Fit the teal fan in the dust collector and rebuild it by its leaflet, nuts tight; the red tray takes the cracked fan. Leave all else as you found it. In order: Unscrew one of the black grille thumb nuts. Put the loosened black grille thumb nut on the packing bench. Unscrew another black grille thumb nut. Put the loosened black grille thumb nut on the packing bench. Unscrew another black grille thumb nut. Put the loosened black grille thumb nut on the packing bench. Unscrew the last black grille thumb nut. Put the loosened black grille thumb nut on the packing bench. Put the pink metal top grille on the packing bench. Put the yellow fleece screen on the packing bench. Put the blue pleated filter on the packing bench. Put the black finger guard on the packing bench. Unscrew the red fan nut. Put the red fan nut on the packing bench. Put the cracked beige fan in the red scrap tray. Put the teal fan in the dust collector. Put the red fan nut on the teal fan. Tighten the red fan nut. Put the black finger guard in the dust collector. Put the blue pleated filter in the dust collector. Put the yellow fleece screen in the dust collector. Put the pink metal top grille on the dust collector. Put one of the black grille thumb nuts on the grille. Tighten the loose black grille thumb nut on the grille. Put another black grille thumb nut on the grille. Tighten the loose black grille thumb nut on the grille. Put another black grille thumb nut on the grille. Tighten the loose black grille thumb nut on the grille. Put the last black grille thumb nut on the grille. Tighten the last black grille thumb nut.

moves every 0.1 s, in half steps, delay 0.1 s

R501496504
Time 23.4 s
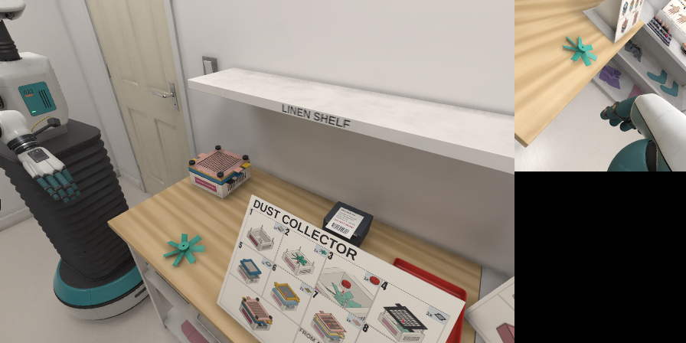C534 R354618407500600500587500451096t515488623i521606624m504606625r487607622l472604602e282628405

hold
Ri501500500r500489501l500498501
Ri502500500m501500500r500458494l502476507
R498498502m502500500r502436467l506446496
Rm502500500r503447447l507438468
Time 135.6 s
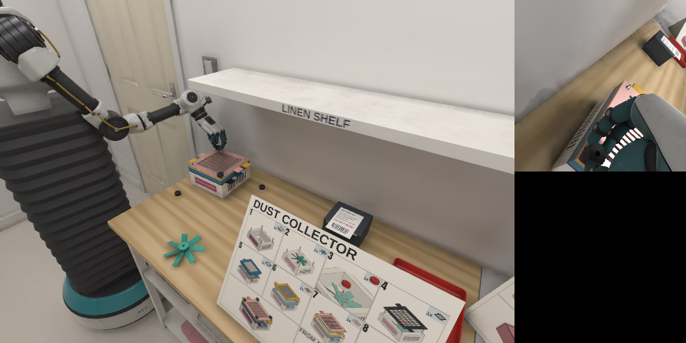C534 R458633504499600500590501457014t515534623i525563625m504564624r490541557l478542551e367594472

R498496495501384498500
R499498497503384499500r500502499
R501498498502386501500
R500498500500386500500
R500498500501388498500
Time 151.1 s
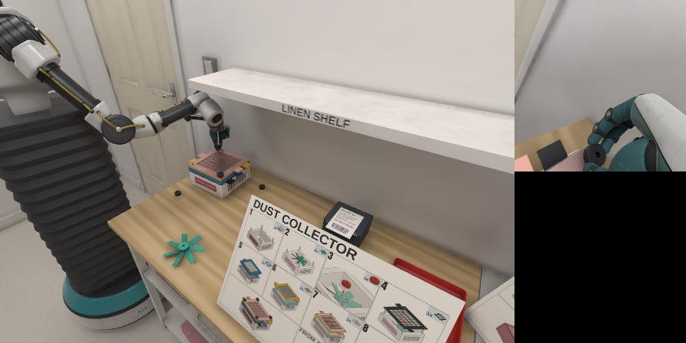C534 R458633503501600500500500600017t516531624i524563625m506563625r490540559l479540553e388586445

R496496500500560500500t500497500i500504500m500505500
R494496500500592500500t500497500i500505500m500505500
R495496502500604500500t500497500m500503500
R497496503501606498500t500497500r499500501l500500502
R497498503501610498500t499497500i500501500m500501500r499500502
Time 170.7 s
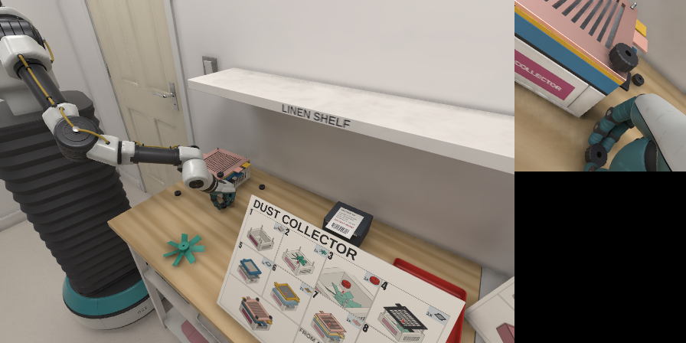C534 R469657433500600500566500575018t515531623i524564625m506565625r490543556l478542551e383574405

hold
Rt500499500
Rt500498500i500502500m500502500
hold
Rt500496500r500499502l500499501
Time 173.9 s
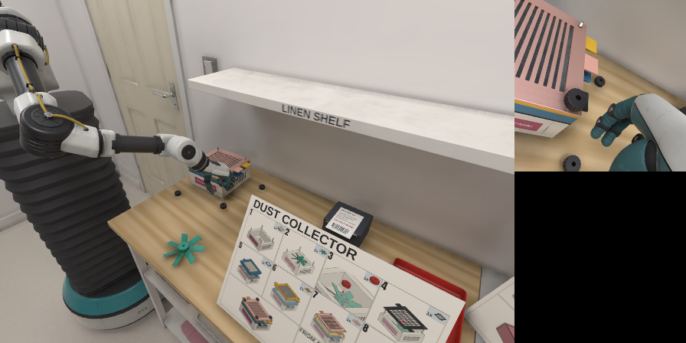C534 R468638433500600500587500550039t515520624i524574626m506574626r490541566l478539560e379560388

R493460512500554500500
R494462515500562500500
R495464519500572500500
R497470525500582500500
R498476527500586500500
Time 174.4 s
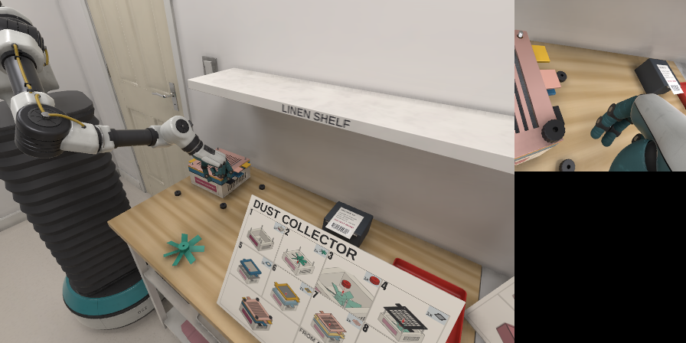C534 R466628436500600500600500501039t515520624i524574626m506574626r490541566l478539560e378563389

R499486532500584500500
R501494532500580500500
R499500532499570502500
R500502530499562502500
R498502527499554502500
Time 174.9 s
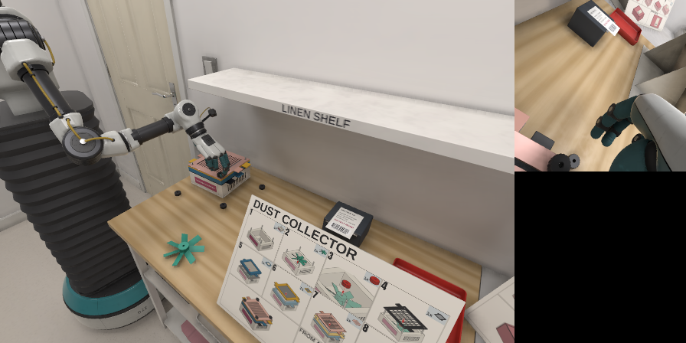C534 R467625443501600501576500435039t515520624i524574626m506574626r490541566l478539560e377587418

R500502523499548502500
R501502522499546502500
R501500522500546500500
R499498519500536500500
R498498510
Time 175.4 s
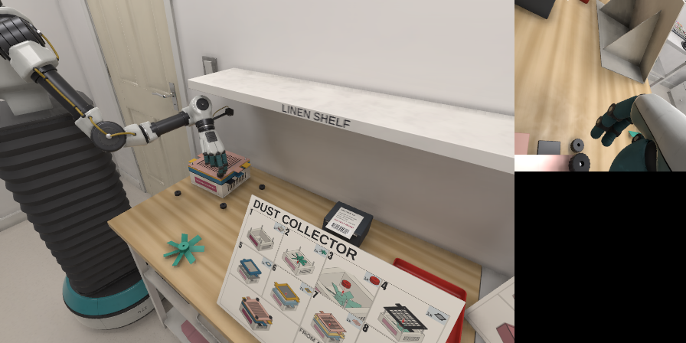C534 R467626449500600500540500409039t515520624i524574626m506574626r490541566l478539560e383589439

hold
hold
hold
hold
R497498501
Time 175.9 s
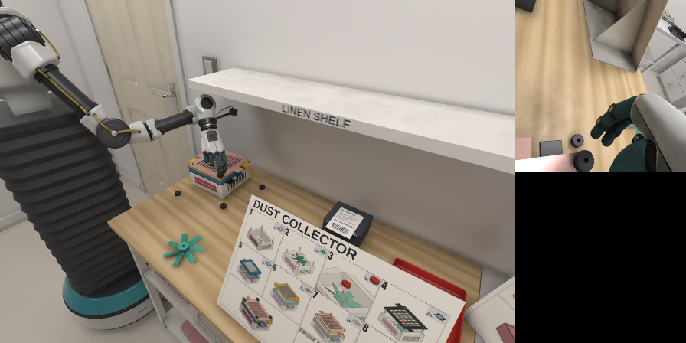C534 R467626450500600500533500406039t515520624i524574626m506574626r490541566l478539560e385588443

R497510503498500499500
R497524503t500502500i500499500m500499500
R497528503t501507499i500496499m500497499r500500499l501500499
R497524501t500502500i500499500m500499500r500500501l501500500
R497514501i500499500
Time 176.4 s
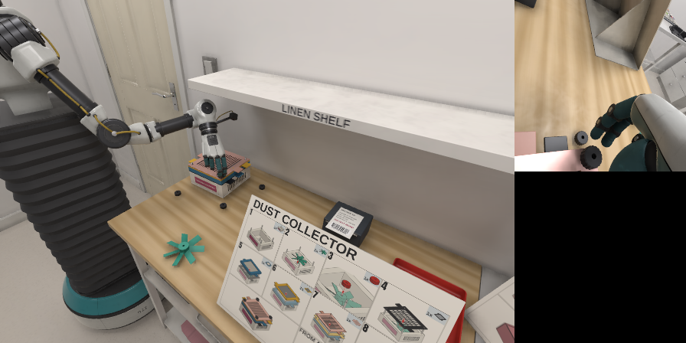C534 R467631450500600500533500406033t515523624i524572625m506572625r490541565l479539559e384589444

Rr500500501
hold
Rt500501500m500499500
Rt501508499i499496500m500496499r500500499l500500499
Rt500504500i500496500m500495500r500499500l499500500
Rt501511498i499494499m500494499r500500499l500500499
Rt499499500i500498500m500498500r500500501l500500501
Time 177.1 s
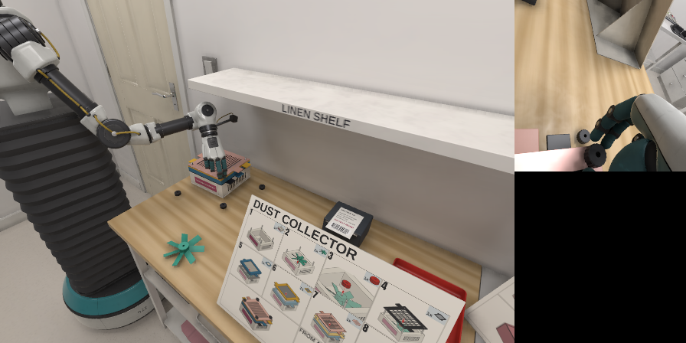C534 R467633450500600500533500406027t516527624i523569625m506569625r490540566l479539559e383589445

hold
hold
Rt501513497i500494498m500493498r500500498l500500499
Rt503529490i499486496m500486495r500500497l501500497
Rt505538482i498481493m499481491
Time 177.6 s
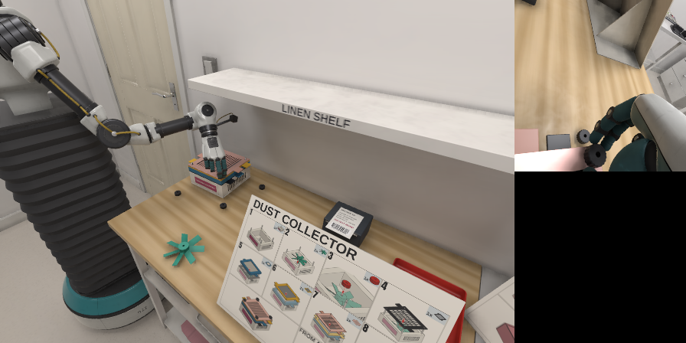C534 R467633450500600500533500406023t515529624i523566625m506567625r490540566l479539560e383589445

Rt504533484r500500497l501500497
Rt503528488i497486495m500485493r500500497l501500497
Rt502523491i497488496m501487495
Rr500500497l500500498
Rr500500497l500500498
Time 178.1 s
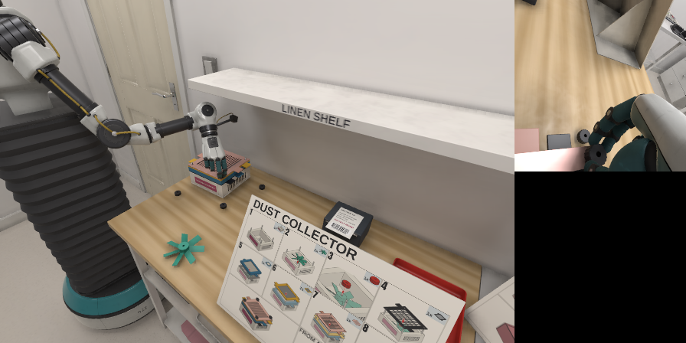C534 R467633450500600500533500406016t516533623i524564624m506565624r491540561l480539555e383589445

hold
Rr500501497l500501498
hold
hold
R498496499500454500500r499501499l500501499
R497496497500410500500
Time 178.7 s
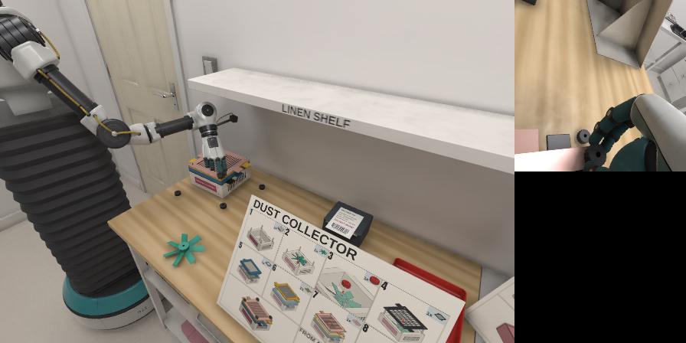C534 R467633450500600500533500406016t516533623i523564625m506565625r491541557l479540552e383589445

R495496496500386500500t502526489m500485494r499501499l500501499
R497496497500384500500t501530486i498486495m499484493r500501499l500501499
R499496497500384500500t501534483i498484494m499483492
R499496497500384500500t501536482i498483494r500501499
R499496497500388500500
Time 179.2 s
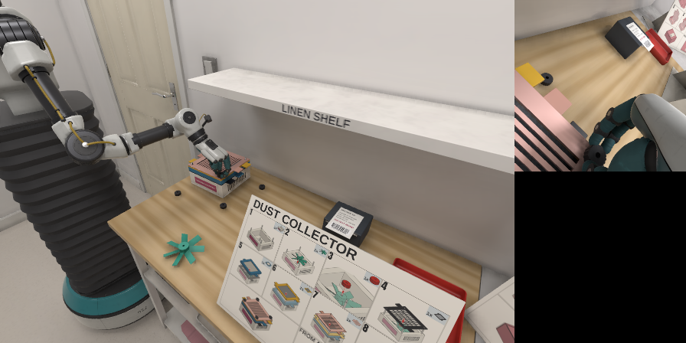C534 R467633450500600499595500468015t518533623i523563624m505563624r490542556l478542551e373588417

R501496498502394501500t500535482
R501496498502408501500
R503496499502422501500
R503496499500432500500
R503496499500434500500
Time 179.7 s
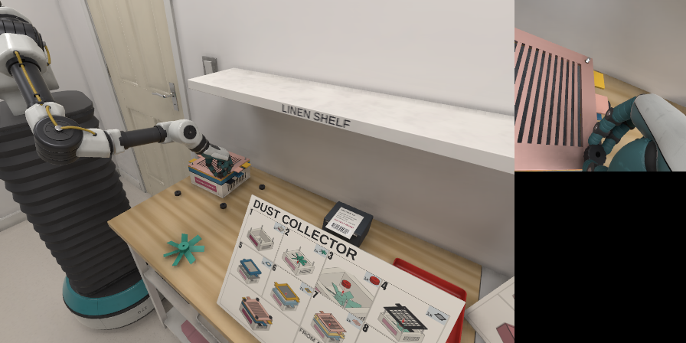C534 R467633449499600500586501552015t518533623i524563625m505563624r490543556l478542551e379570396

R503498499500434500500
R503496499500434500500t499534483m501483492
R503496499500434500500
R504498500500428500500
R504498500500420500500
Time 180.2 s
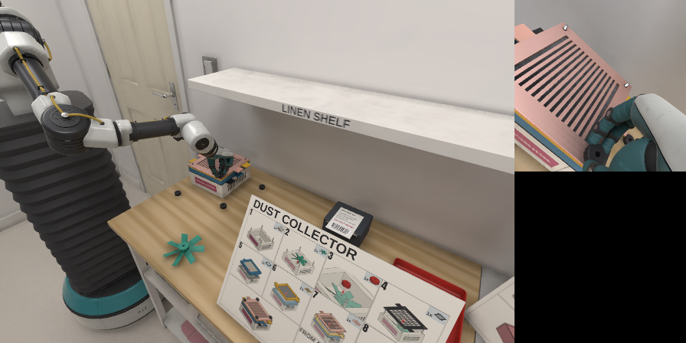C534 R467633449500600499543501590015t517533623i524563625m506564625r490543556l478542551e387564398

R502496501500420500500
R501496503500448500500t498534483
R501496503500478500500t498525490i498488496m499487495
Rt499508498i499496499m500496499
Rt500499500i500501500m500501500
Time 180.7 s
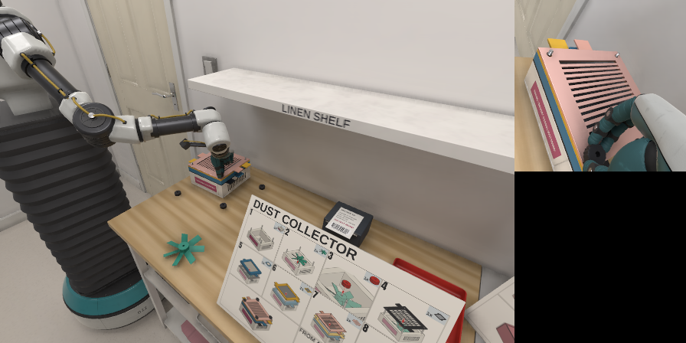C534 R467633449500600500494500600015t517533623i524563625m507564625r490543556l478542551e395568412

Rt500497500i500504500m500503500
Rt500494500i500505500m500505500r500500501
Rt498492500i499506500m500506500r500497503l500499501
Rm500503500r500498506l501498505
Ri499501500r500499504l500498504
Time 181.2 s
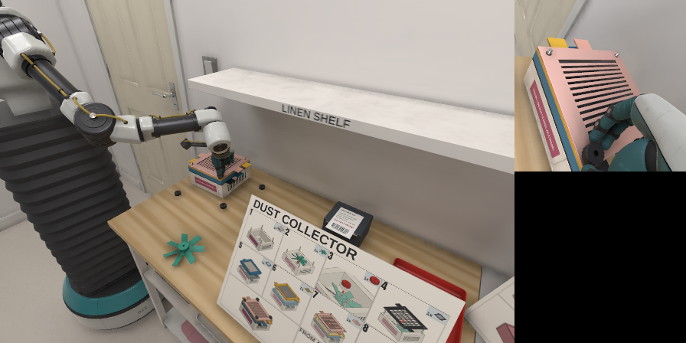C534 R468633449501600500494500600027t517527624i524569625m507569625r490542557l478542551e395568413

Rt499499501r500500507l501498504
Rl500499505
hold
Rr500500502
hold
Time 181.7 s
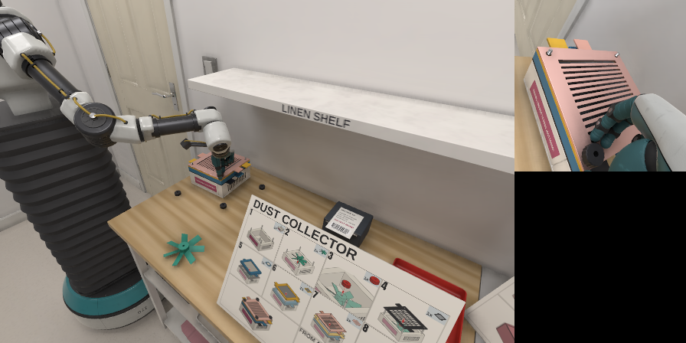C534 R468633449501600500494500600032t516523625i524570625m506570625r490540565l478539558e395568413

hold
R498498499500520500500
R496498499499552502500
R494496498499576502500
R493494502500578500500
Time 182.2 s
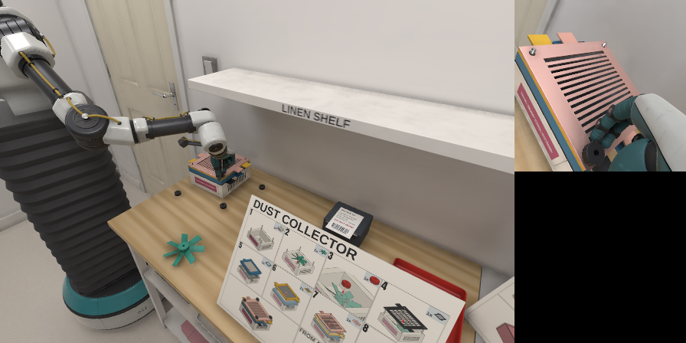C534 R468633449499600499517501599032t516523625i524570625m506570625r490540566l478539559e392567408

R493496502501572498500
R496498505501566498500
R498498506501566498500
R498496506500566500500
R497496503500566500500
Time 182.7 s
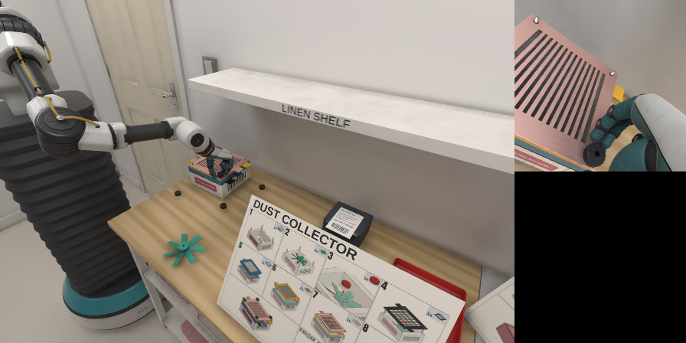C534 R467633449499600500571501570032t516523625i524570625m506570625r490540566l478539559e383565395

R497496503501568498500
R497498503499578497500
R499498504498592499500
R500498504498604499500
R500498504498612499500
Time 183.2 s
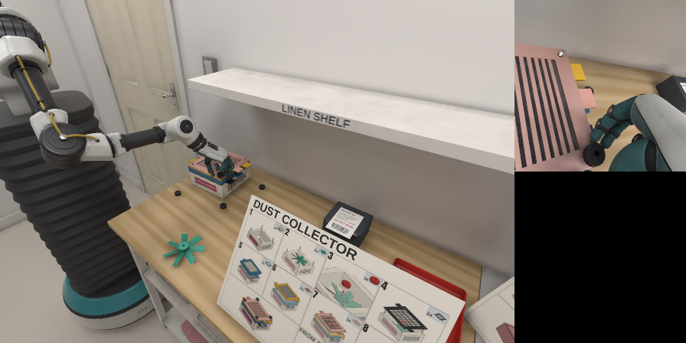C534 R467633449500600500600500508032t516523625i524570625m506570625r490540566l478539559e375577401

R500498504498616499500
R500498504497616501500t499502500m500499500
R500498504497616501500t499506500i500496500m500495500
R499498504497614501500
R499498504497586501500t500505500i500496500m500495500
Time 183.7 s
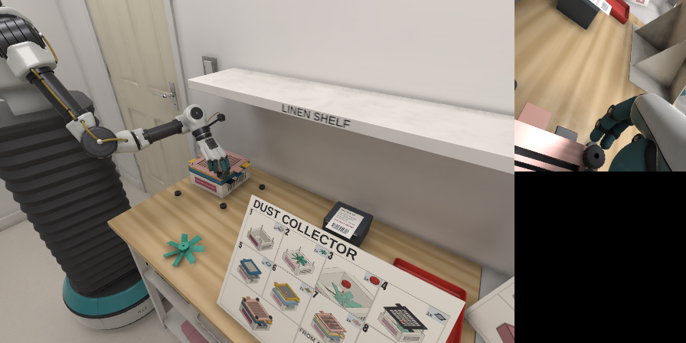C534 R467633450500600501559500419026t515527625i524568625m506568625r490540566l478539559e377591432

R497496503499544502500t500504500i500496500m500495500
R496498500499486502500i500496500m499500500
R496498499499430502500t501504499i500499500m500498499
R494496498500396500500t501510497i499497499m500495498r500500498l501501498
R494496498500386500500t501518494i499494498m500491497r500500497
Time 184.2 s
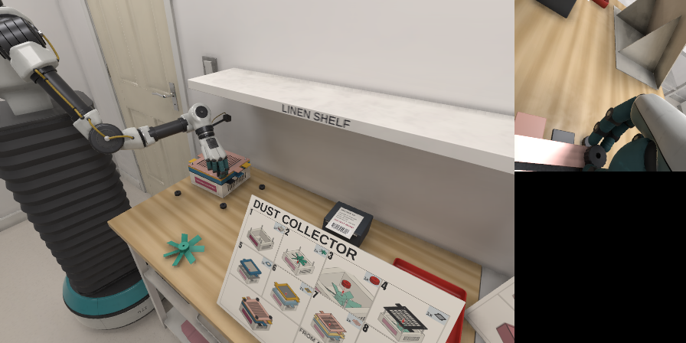C534 R467633450499600500561500421020t516530625i524564625m506565625r490540566l478539559e380591438

R496496499500382500500t500522492i499491497m500490496l501501497
R498496499502382501500t500523491i499489497m499489496r500500497
R498496499502386501500r500500497l500500498
R499494497502394501500t499524491i498489496m500488495l500500498
R501494498502402501500t499523491r500500497l500500498
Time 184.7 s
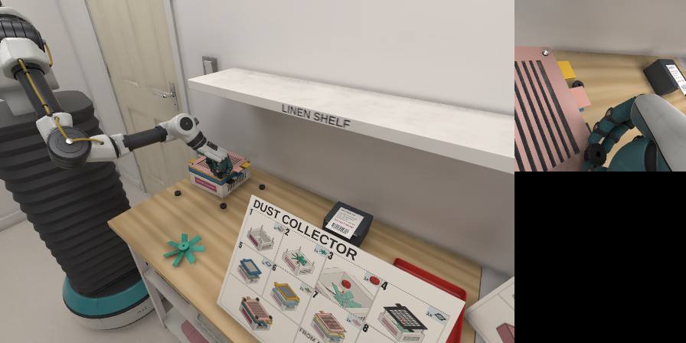C534 R467633450500600499600500510016t517533624i524564625m505564625r490540562l479540556e374582406

R501494498502416501500l500501498
R500494500502428501500
R500496500500432500500t499522492i498490497m499489496r500501497l500501498
R501496498500434500500
R501494498502434501500
